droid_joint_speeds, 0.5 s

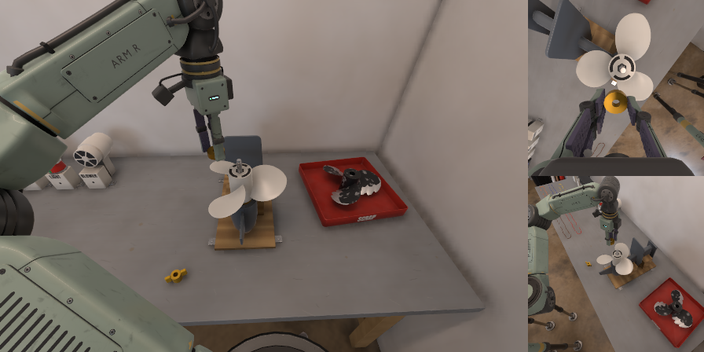R joints -81 114 63 99 -120 -110 20, 610 177 332, 0 0 -100, -76 -65 0, 35. Torso joints 617. Base. Head 9 41. Camera 239 13 595, 74 12 -66, 16 -99 0

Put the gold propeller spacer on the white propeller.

[0.15, 0.03, 0.10, 0.06, -0.01, 0.13, -0.15, 0.78, 0.000, 0.000, 0.000, 0.000, 0.00, 0.00]
